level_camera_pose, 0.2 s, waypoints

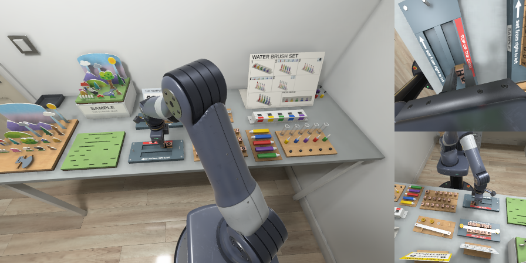R -167 632 435, 0 100 0, -7 0 100, 19. Base. Camera 685, 0 78 62, 100 0 0
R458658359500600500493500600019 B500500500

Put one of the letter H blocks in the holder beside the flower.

R459658359500600500493500600000
